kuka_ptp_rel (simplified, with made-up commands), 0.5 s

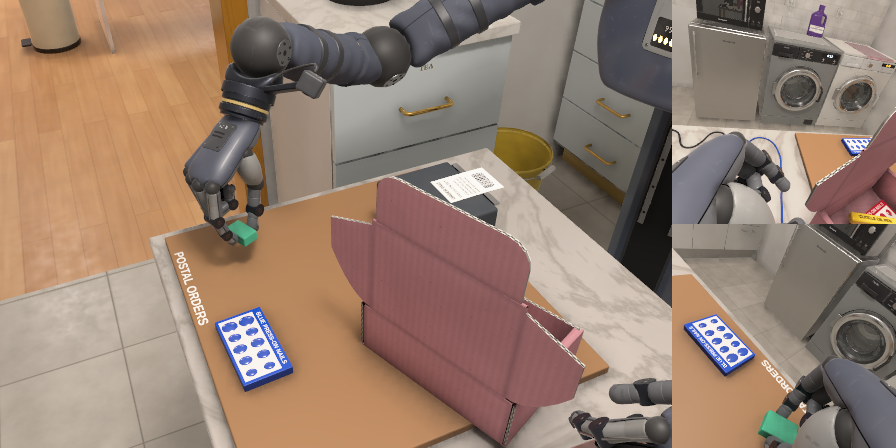R joints 54 31 -26 74 46 -77 15, 696 -277 68, -1 19 -98, 100 4 0, 8, tips 16 30 123, 15 63 125, 7 44 67, -10 40 59, -21 40 54. L joints 89 43 -92 60 138 -49 2, 692 184 150, -18 -72 -67, -97 23 1, 16, tips 15 -25 124, 15 -68 126, 7 -44 74, -10 -40 66, -21 -39 59. Torso joints 628. Base. Camera 1041 251 574, -54 -56 -63, -71 71 -2

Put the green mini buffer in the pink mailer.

R: PTP_REL {A1 -2.78, A2 -3.88, A3 -1.76, A4 17.61, A5 -1.51, A6 -9.39, A7 13.60}
R: GRIP(0.0)
R: SET_index({index_x 0.5, index_y -1.0, index_z 0.1})
R: SET_middle({middle_x 0.1, middle_y 1.1, middle_z -3.2})
R: SET_ring({ring_x -0.9, ring_y 1.0, ring_z -1.3})
R: SET_little({little_x -0.4, little_y 0.8, little_z -1.0})
L: GRIP(15.7)
